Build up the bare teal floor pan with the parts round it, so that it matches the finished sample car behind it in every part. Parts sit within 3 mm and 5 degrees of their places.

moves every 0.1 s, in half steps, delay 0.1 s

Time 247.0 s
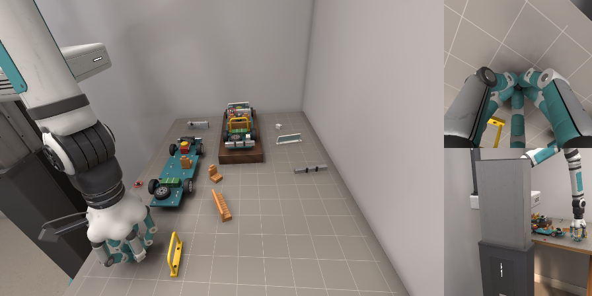C533 R441598308498600495543505590013t500486646i513496645m509512645r491512645l486496646e423438333

Ri504499501l497499501
Rt500497501i503499501m502502501r498502501l497499501
Rt500497501i503499501m502503501r498503501l497499501
Rl497499500
Ri502499500
Rt500499500m501502500
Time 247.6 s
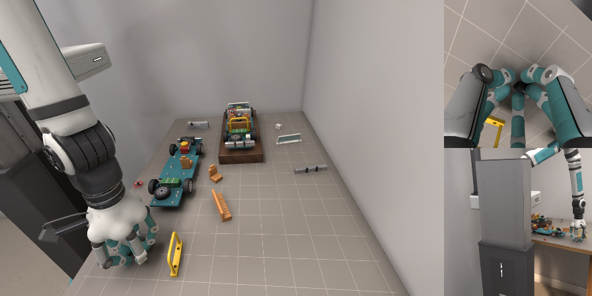C533 R441598308498600495543505590024t500479647i519494647m511516647r488516647l481494647e423438333

Rt500498500i503499500m503504500r497503500l498499500
R500494500t500499499i501500500m502503500r498502500l499500500
R500484500t500496500i504499500m503504500r496505500l496499500
R498474501t500496500i504499500l496499500
R498472501501500504500r498503500
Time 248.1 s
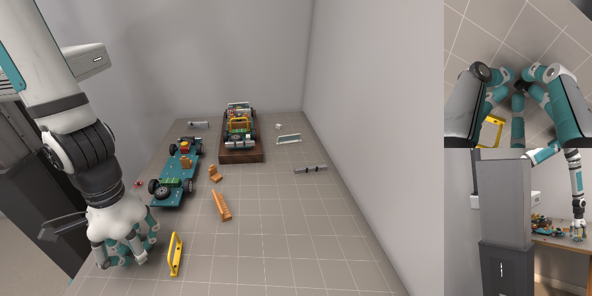C533 R442596308498600495543505590030t500477647i521493647m514519647r486519647l479493647e422437333

R498474501500502510500t500499500i501499500r500501500
R500480500498502518500t500497500i503499500m502503500r498502500l496499500
R500488500494504525500t500493500i506498500m504505500r496505500l493498500
R500492500486504532500t500491500i508497500m505507500r495507500l492497500
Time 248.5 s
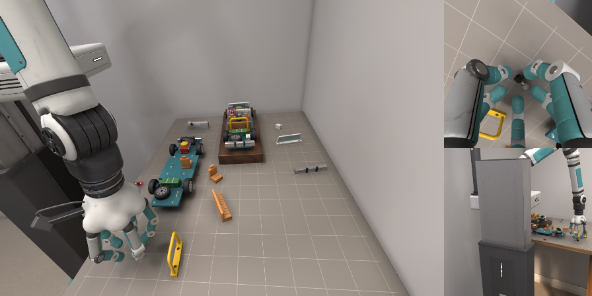C533 R441591308490599495543509590037t500474647i525492647m515521646r484521647l475492647e422433336

R500492500478502534500m504505500
R500492500470500532500r498503500
R498494500465498527500
R498496501460494519500i501500500
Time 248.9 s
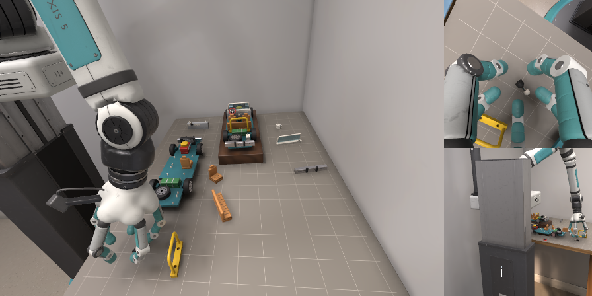C533 R441589307467592480540532586053t500465647i532489647m520527646r480528647l468489647e431437343

R498496501458492513500
R496496501457492506500
R494498501458490502500
R496498501464488497500
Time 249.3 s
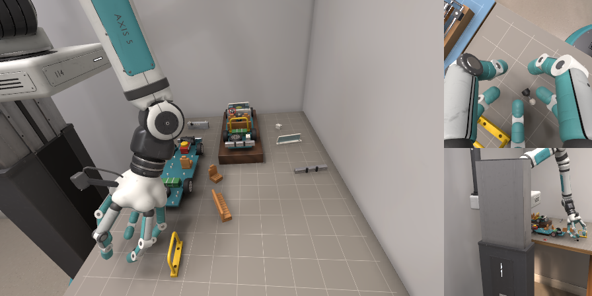C533 R440588306460578452531561573053t500465647i533489647m520528646r480528647l467489647e439442350

R498500501470490495500
R498504500479492495500
R496508501486494497500
hold
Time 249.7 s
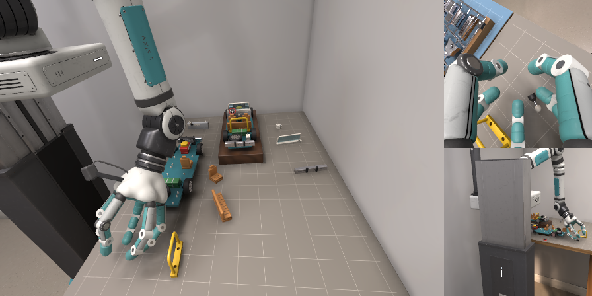C533 R440588306466566433528575560053t500465647i533489647m520528646r480528647l467489647e445447355

hold
R500498500498500500500
hold
R498500500
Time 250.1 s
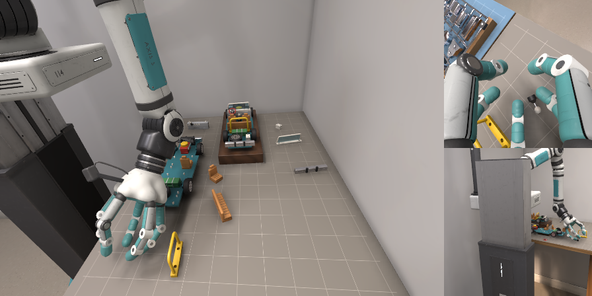C533 R440589306467564431528577558053t500465647i533489647m520528646r480528647l467489647e446448356

hold
R499506498500498500500
R499512498
R499518498
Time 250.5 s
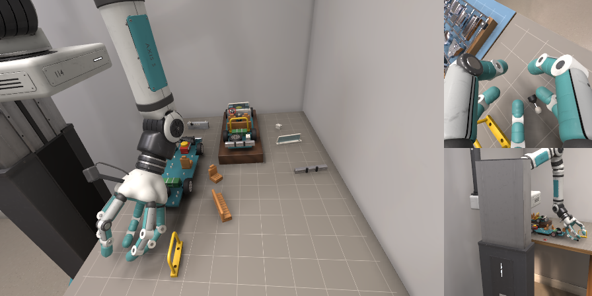C533 R440590305468564430527577558053t500465647i533489647m520528646r480528647l467489647e446449355

R498518500t500503500i498501500m499499500r501499500l502501500
R498512501t500501500i499500500l501500500
R501506502t500504499i496501499m497497499r503496499l504502499
R501504504t500503499i496501499m497497499l504502499
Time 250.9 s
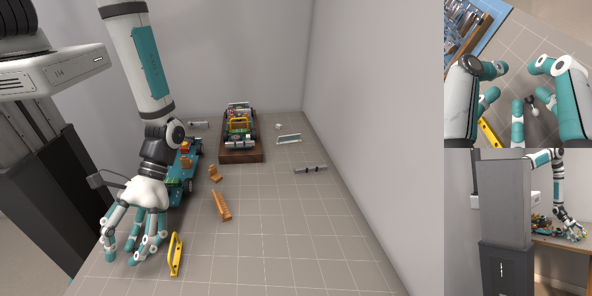C533 R440593305468564430527577558050t500467647i532490647m520527646r480527646l468489647e447452355

R499504504t500503499
R499504504t500502499i497501499r502499499l503501499
R500504502t500502500m499500500r502500500
Rm499501500
